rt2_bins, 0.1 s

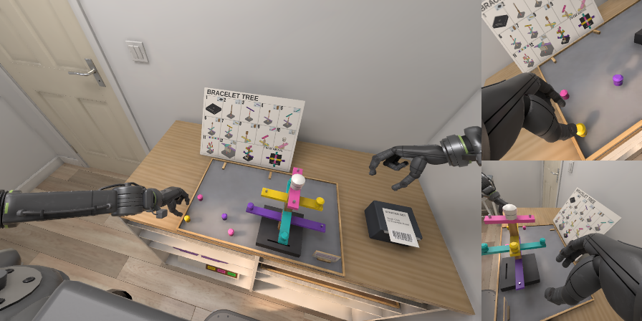R 493 -239 299, -38 32 -87, 65 76 0, 41, tips 12 12 104, 20 66 105, 6 66 105, -8 34 55, -18 33 50. L 396 288 84, -2 -26 -96, -100 9 -1, 19, tips 12 -18 104, 13 -61 106, 5 -37 62, -8 -34 55, -18 -33 50. Base. Camera 129 21 674, 65 17 -74, 26 -97 0

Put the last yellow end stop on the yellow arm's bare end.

0 128 128 128 128 128 128 125 128 128 128 128 128 128 128 128 128 128 128 128 128 128 128 128 128 128 129 128 130 196 128 128 128 128 128 128 128 128 128 128 128 128 128 128 128 128 128 128
